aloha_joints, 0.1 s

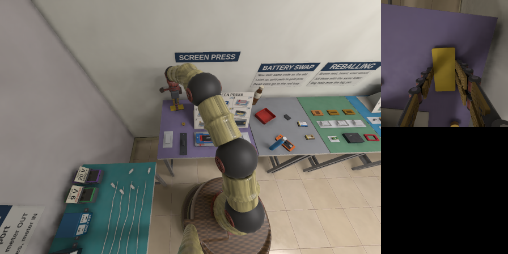R joints -19 38 24 60 0 58 103, 720 240 733, -1 0 -100, 99 11 -1, 45. Torso joints 27. Camera 48 189 1504, 53 -4 -85, -8 -100 0
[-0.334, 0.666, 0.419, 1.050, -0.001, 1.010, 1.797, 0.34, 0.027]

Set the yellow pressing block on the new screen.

[-0.335, 0.662, 0.430, 1.040, -0.002, 1.012, 1.797, 0.31, 0.027]
